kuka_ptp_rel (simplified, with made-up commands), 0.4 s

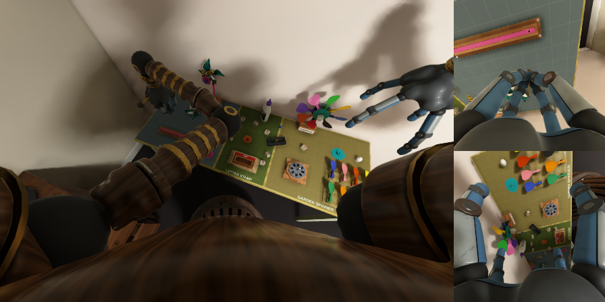R joints 106 95 -73 132 105 -99 -67, 377 -529 359, 0 1 -100, -8 100 1, 195, tips 0 -110 179, 110 0 179, 0 110 179, -110 0 179. L joints -44 66 86 100 -67 -97 -136, 682 296 94, 1 1 -100, -14 99 1, 0, tips 0 7 179, 8 -1 179, 1 -11 179, -10 -1 179. Torso joints 271. Camera 97 -7 762, 43 -2 -90, -5 -100 0

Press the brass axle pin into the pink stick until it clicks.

R: PTP_REL {A1 -0.01, A2 -0.06, A3 -0.11, A4 0.05, A5 -0.12, A6 0.05, A7 0.02}
L: PTP_REL {A1 0.16, A2 -1.64, A3 2.27, A4 7.25, A5 1.96, A6 -1.49, A7 -7.40}
SET_torso({t1 1.0})
